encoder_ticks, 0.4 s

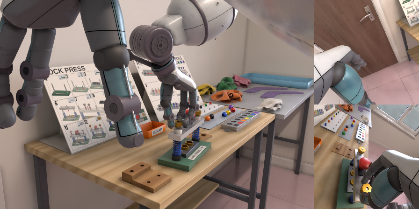R joints 162 16 -130 94 120 -100 173, 713 -105 142, 1 -1 -100, -41 -91 0, 20, tips 21 37 153, 33 76 154, 9 78 154. L joints 132 85 -63 123 86 -88 37, 599 428 306, 0 0 -100, -100 0 0, 119, tips 22 14 152, 30 -130 154, 6 -130 154. Torso joints 268. Base. Camera 396 625 387, 45 -86 -24, -88 -47 2
3886,2228,571,3121,3410,907,4016,20,21,37,153,33,76,154,9,78,154,3553,3016,1334,3442,3022,1046,2468,119,22,14,152,30,-130,154,6,-130,154,268,0,0,2048

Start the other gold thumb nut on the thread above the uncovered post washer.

3888,2256,602,3189,3290,920,3888,23,21,35,153,34,78,154,9,79,154,3554,3016,1335,3443,3023,1046,2469,119,22,14,152,30,-130,154,6,-130,154,268,0,0,2048
